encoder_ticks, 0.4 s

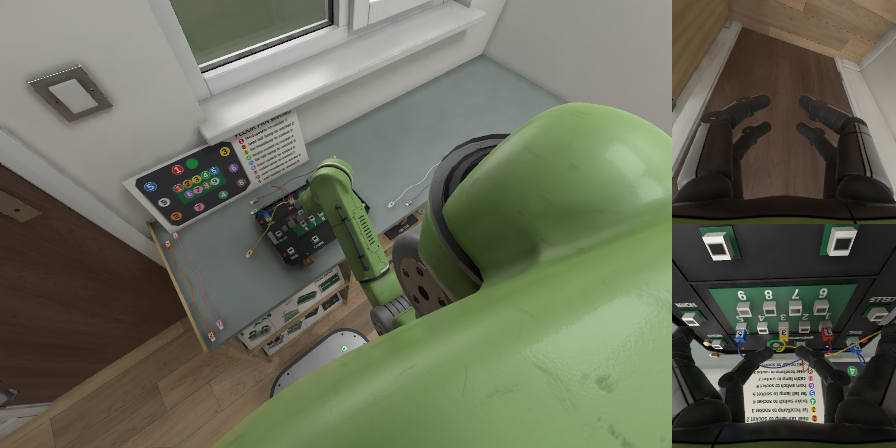R joints 8 -23 34 108 41 -114 -59, 474 -242 68, 44 -1 -90, 2 100 -1, 126, tips 18 -98 131, 18 104 128, -18 21 147, -18 -21 146. L joints 50 -26 69 78 56 -117 -79, 426 495 147, 48 13 -87, -27 96 0, 30, tips 18 23 147, 18 -23 146, -18 -23 147, -18 23 147. Torso joints 642. Base. Camera 85 -39 731, 39 -29 -87, -60 -80 0
2143,1784,2438,3281,2511,749,1378,126,18,-98,131,18,104,128,-18,21,147,-18,-21,146,2613,1750,2835,2936,2683,713,1147,30,18,23,147,18,-23,146,-18,-23,147,-18,23,147,642,0,0,2048

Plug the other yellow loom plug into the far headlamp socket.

2146,1812,2511,3314,2644,537,1513,126,18,-98,131,18,103,128,-18,22,146,-18,-21,146,2613,1750,2826,2938,2678,724,1139,30,18,23,147,18,-23,147,-18,-23,147,-18,23,147,647,0,0,2048
